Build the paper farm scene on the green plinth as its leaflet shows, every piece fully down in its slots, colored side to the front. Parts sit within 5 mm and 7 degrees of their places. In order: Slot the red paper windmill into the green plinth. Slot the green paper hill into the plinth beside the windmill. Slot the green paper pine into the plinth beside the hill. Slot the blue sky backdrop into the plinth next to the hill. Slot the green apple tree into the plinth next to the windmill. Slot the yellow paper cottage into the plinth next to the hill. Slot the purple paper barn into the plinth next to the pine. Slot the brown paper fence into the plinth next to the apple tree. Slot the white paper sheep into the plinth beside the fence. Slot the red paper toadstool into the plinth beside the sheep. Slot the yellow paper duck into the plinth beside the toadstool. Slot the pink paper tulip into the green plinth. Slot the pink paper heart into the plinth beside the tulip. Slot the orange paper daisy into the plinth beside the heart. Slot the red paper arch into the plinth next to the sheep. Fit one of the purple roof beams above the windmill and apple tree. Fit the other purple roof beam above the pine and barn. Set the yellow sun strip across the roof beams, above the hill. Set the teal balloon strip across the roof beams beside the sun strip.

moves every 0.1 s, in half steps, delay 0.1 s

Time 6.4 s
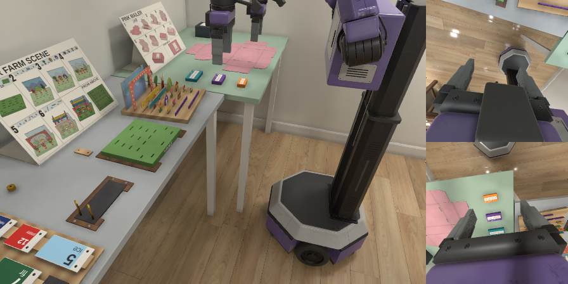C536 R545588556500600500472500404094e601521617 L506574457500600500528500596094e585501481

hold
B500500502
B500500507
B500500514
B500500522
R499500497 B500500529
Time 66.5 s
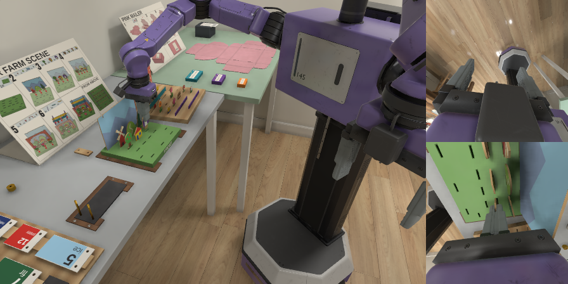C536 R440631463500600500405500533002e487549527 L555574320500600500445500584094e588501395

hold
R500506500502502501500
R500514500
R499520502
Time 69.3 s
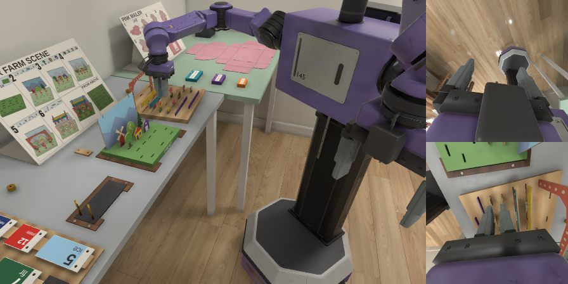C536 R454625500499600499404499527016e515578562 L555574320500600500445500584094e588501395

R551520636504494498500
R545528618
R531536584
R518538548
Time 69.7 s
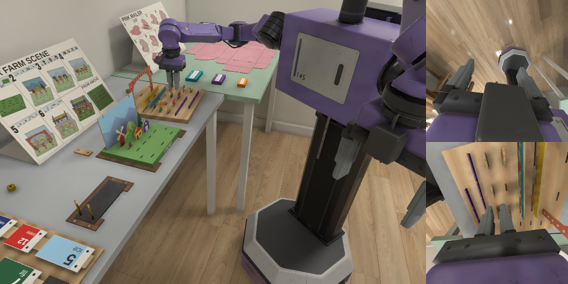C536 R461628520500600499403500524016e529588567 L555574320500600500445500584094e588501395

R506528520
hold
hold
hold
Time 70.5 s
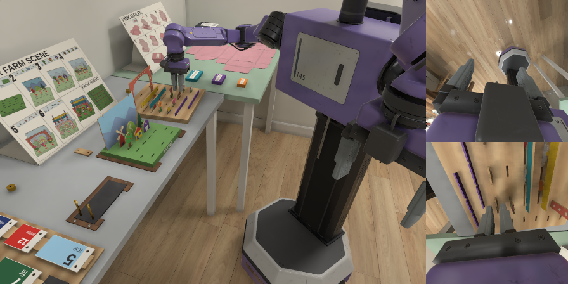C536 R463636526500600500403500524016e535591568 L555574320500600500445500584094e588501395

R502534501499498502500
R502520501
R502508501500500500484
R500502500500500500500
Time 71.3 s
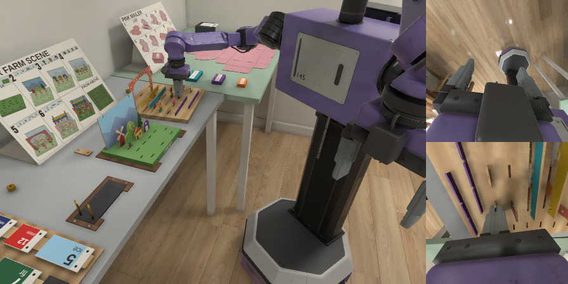C536 R463640526500600500403500523003e536592567 L555574320500600500445500584094e588501395

R500498500
R500482500
R499462497
R498430487
R493410470
R481416430500502500500
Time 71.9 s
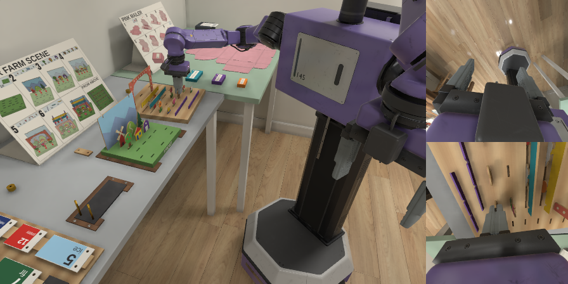C536 R463633525500600500403500523003e534589568 L555574320500600500445500584094e588501395

R470438391501504498500
R460470361
R456492349500506500500
R457506348
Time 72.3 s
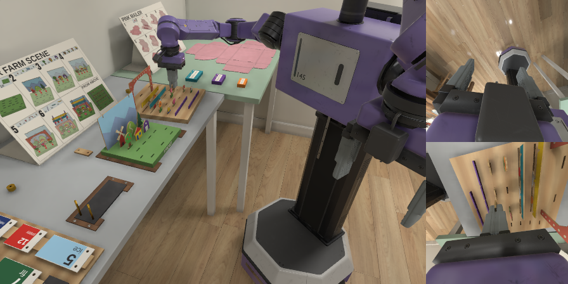C536 R458623507501600501403501524003e516577563 L555574320500600500445500584094e588501395

R457512350496508502500
R459514351496508502500
R458516346497508501500
R458516341497506501500
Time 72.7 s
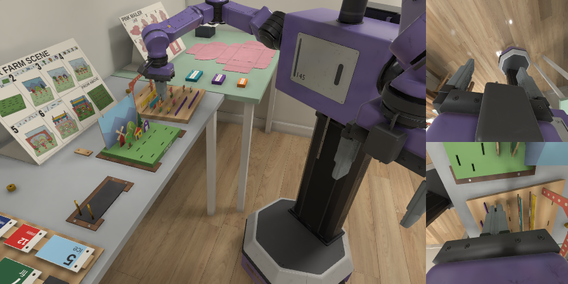C536 R452625486500600502404500528003e501556551 L555574320500600500445500584094e588501395

R457518339497506501500
R459518340496506502500
R460518342496506502500
R462520353
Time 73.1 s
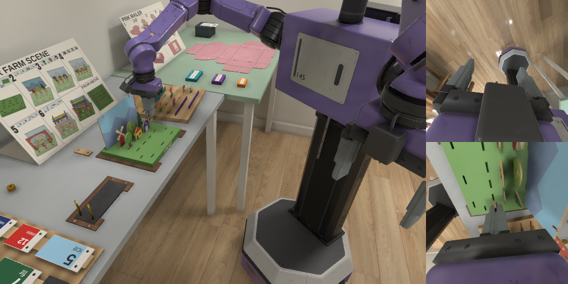C536 R444628457501600502405500532003e486545519 L555574320500600500445500584094e588501395

R466524370
R476530408497502501500
R484536448
R493528481
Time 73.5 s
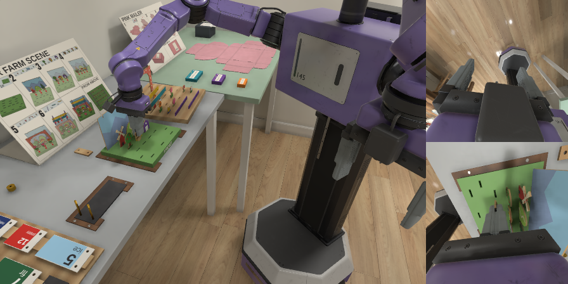C536 R439631438500600501406500533003e483548503 L555574320500600500445500584094e588501395

hold
hold
hold
hold
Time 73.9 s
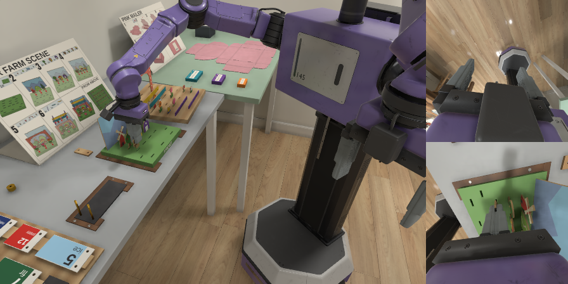C536 R438634436500600500406500533003e482550501 L555574320500600500445500584094e588501395

R498506499
R498514499
R498520499498500499500
R501522498
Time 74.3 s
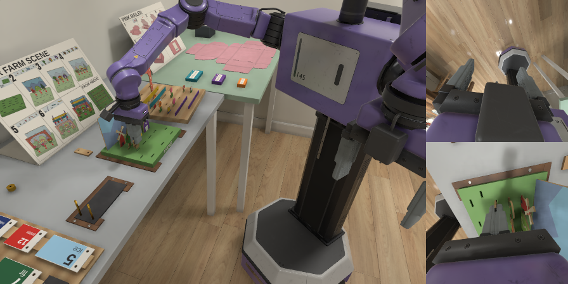C536 R438636436500600500406500533003e482551500 L555574320500600500445500584094e588501395

R500524500
R502524501
R500522500
hold
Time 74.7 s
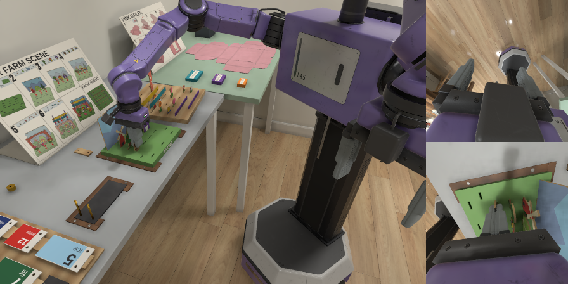C536 R438639436501600500406501533003e482553500 L555574320500600500445500584094e588501395

hold
hold
R500502500500500500513
hold
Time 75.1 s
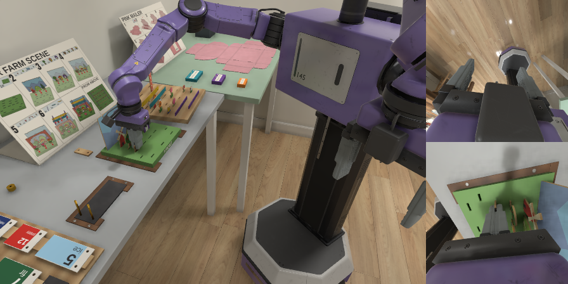C536 R438640436500600500406501533003e482553500 L555574320500600500445500584094e588501395

hold
hold
hold
hold
R500490500
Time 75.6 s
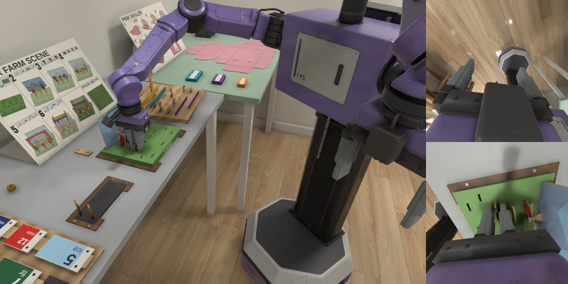C536 R438640435501600500406501533016e482554500 L555574320500600500445500584094e588501395

R500474500
R504454512
R513438536
R527440572502498501500
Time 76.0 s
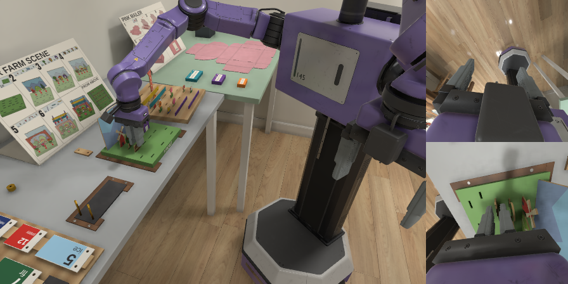C536 R439634437500600500406501533016e482550503 L555574320500600500445500584094e588501395

R537456609
R548478634502496501500
R552492646501496498500
R554500650501496498500
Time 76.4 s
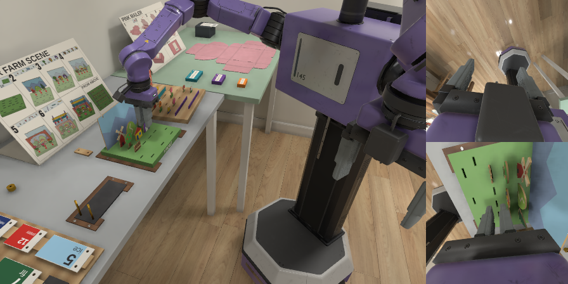C536 R445629457499600500405499532016e487546524 L555574320500600500445500584094e588501395

R554502650501496498500
R555504648501494498500
R555504645
R555506641501494498500e607664628
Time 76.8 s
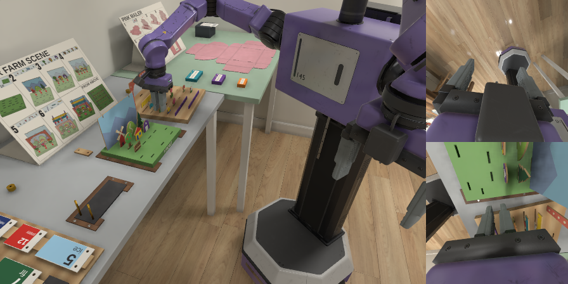C536 R454628482499600499404499529016e500555550 L555574320500600500445500584094e588501395

R555508636501494498500e622690600
R555508641e632672571
R556506651504498498500e640620554
R556504655504498498500
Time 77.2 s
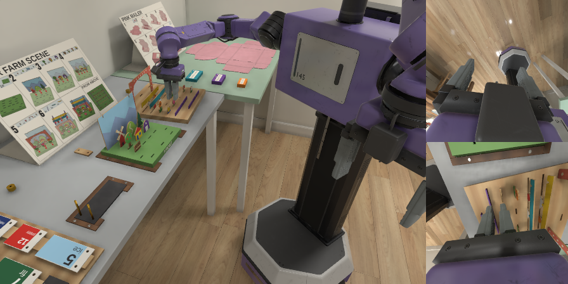C536 R463629504499600498403500526016e522584565 L555574320500600500445500584094e588501395

R555502657504496498500
R553504651
R549506639
R541510614504498500500
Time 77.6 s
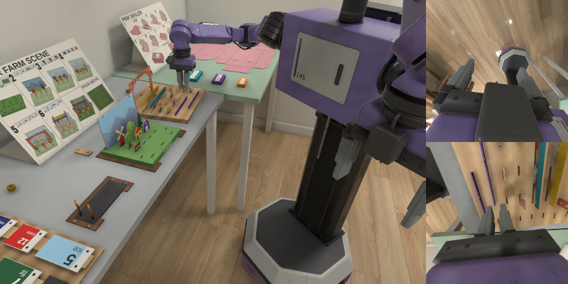C536 R471630529500600498403500524016e544590570 L555574320500600500445500584094e588501395

R529516580
R518518548
hold
R504506509501500498500
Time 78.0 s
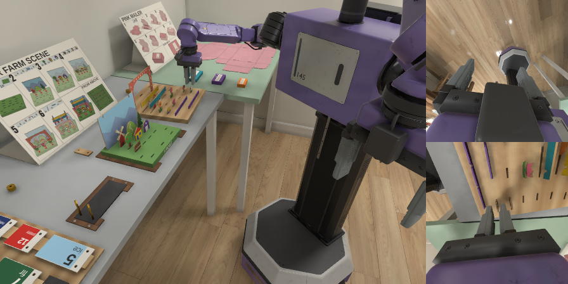C536 R475633539499600500403499523016e553590570 L555574320500600500445500584094e588501395

R501502503
hold
hold
R500520500
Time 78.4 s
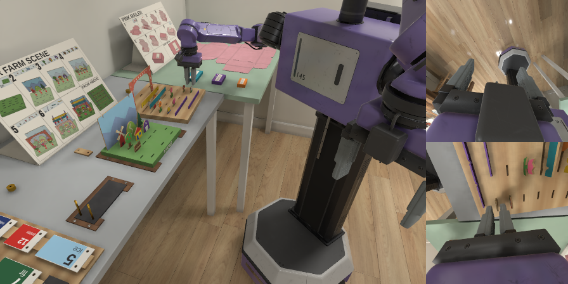C536 R475633540500600500403500523016e553590570 L555574320500600500445500584094e588501395

R502538501
R502544501
R500534500
R500520500
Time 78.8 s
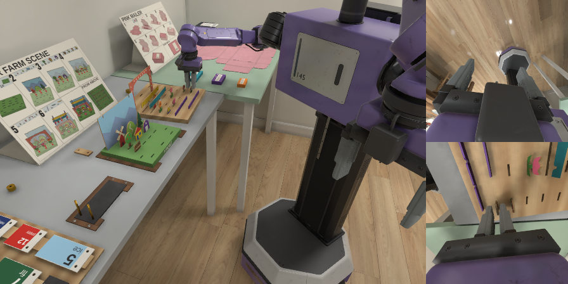C536 R476638540500600500403500523016e553591570 L555574320500600500445500584094e588501395

R500508500500500500484
hold
hold
hold
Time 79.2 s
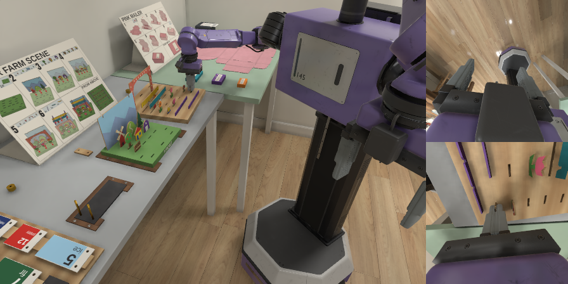C536 R475640540500600500403500523003e553592569 L555574320500600500445500584094e588501395

R500496500
R500482500
R499464495
R490448473500502500500e475492503
R479444443
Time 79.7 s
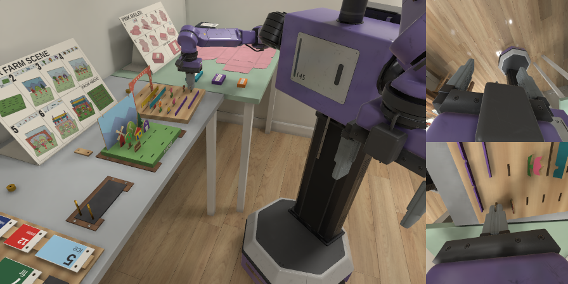C536 R475636540500600500403500523003e552591570 L555574320500600500445500584094e588501395

R466458402
R454476372500504500500
R448492354
R446498346499506502500
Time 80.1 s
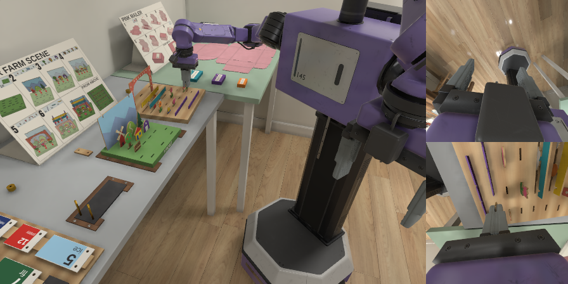C536 R470630524501600500403500525003e535588568 L555574320500600500445500584094e588501395

R445500343
R447498344499504502500
R448498359499506502500
R450496369e379320410
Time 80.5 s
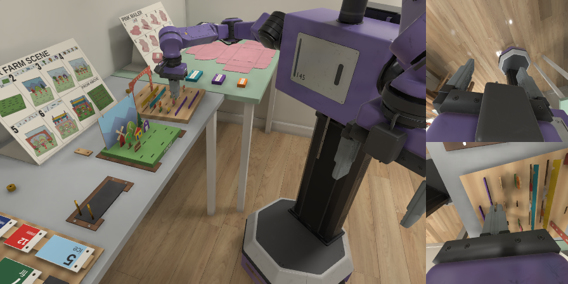C536 R462630501501600501404500526003e517580563 L555574320500600500445500584094e588501395

R449498371497508501500e396334386
R450500355496506500500
R447502344495506501500
R446502339495506501500
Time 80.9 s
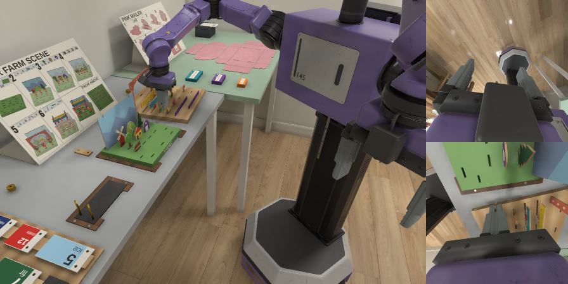C536 R452629476501600502405500530003e494548539 L555574320500600500446500584094e588501395

R449504345
R452506354497504501500
R465516388497502501500
R478528428
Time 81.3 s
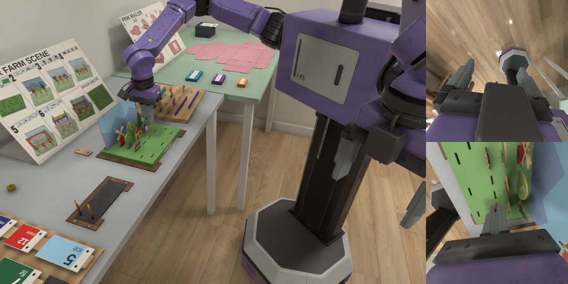C536 R443630451501600501406500533003e485546514 L555574320500600500445500584094e588501395

R490530466
hold
hold
hold
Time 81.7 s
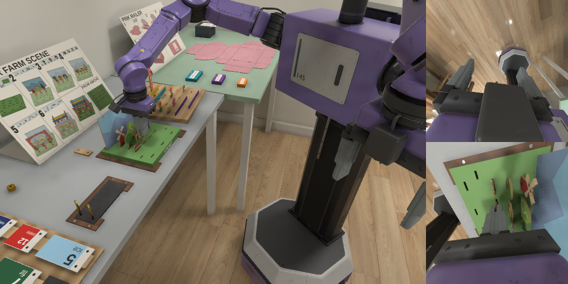C536 R441634445500600500406500533003e483548510 L555574320500600500445500584094e588501395

hold
R498506499
R498514499
R498520499
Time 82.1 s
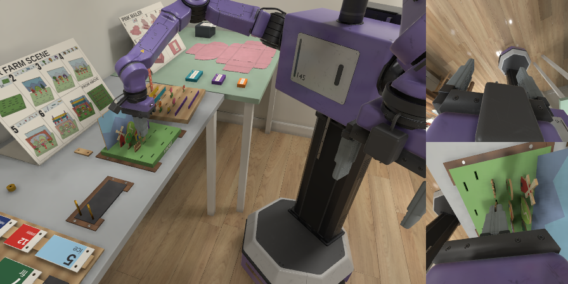C536 R441634445500600500406500533003e483548510 L555574320500600500445500584094e588501395

R500522500
R500524500
R502524501
R500518500
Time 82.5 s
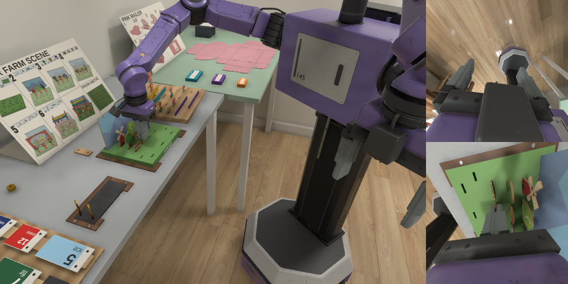C536 R441638445500600500406500533003e483550509 L555574320500600500445500584094e588501395

hold
R500502500
hold
hold
R500502500500500500514
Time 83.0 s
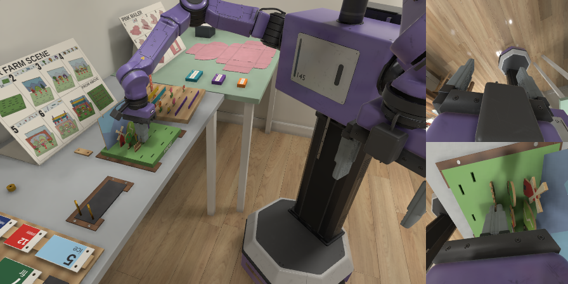C536 R441640445500600500406500533003e483551509 L555574320500600500445500584094e588501395

hold
hold
hold
R500496500
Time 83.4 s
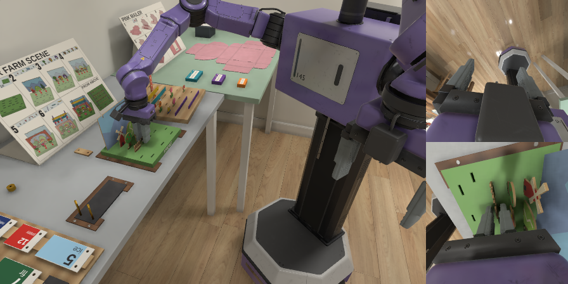C536 R441640445500600500406500533017e483551509 L555574320500600500445500584094e588501395

R500480500
R501462505
R507444527
R516436559
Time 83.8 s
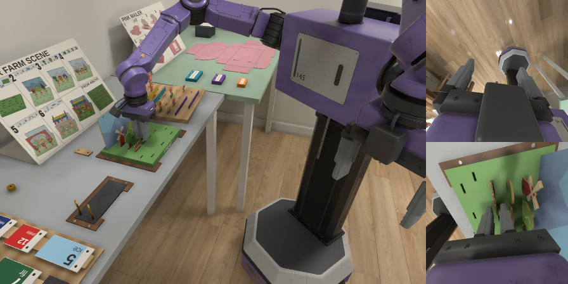C536 R441635446500600500406500533017e483548511 L555574320500600500445500584094e588501395

R525448597500498500500
R534468630500496500500
R538488649501494498500
R541498656501494498500
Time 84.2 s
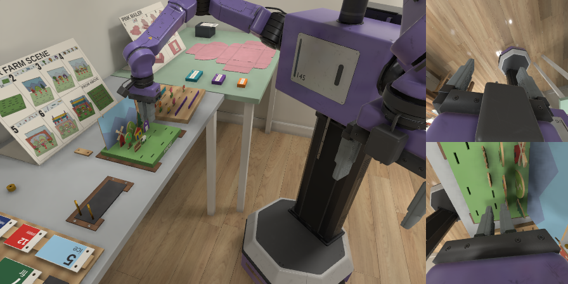C536 R446628464499600500405500532017e490546531 L555574320500600500445500584094e588501395

R543502657501494498500
R544504655
R545506646501494498500e604668626
R544508639501494498500e612690593
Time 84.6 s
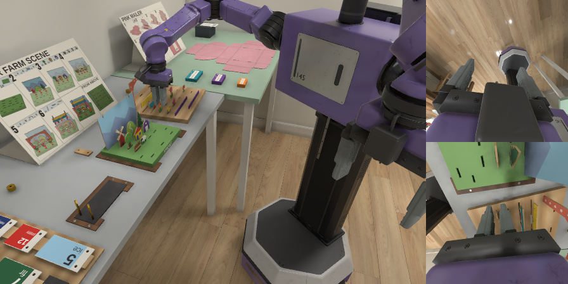C536 R453628490499600499404500529017e505562556 L555574320500600500445500584094e588501395

R543508641501494498500
R543506652504496498500
R544504660
R544504662505496499500
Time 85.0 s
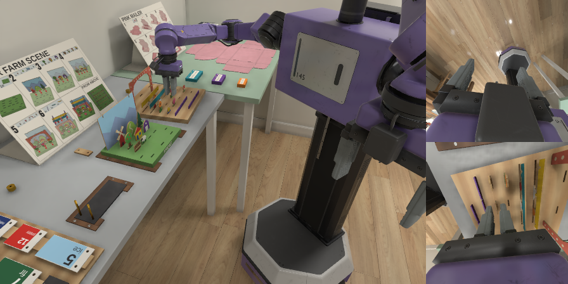C536 R459629510500600498403500525017e520584564 L555574320500600500445500584094e588501395

R540504655
R536506641
R528512608503498499500
R519520572
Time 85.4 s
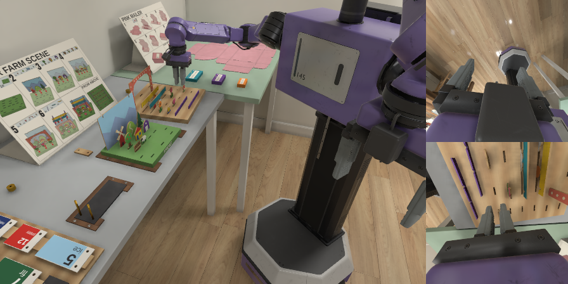C536 R466630537500600499403500524017e542590569 L555574320500600500445500584094e588501395

R511518539
hold
hold
hold
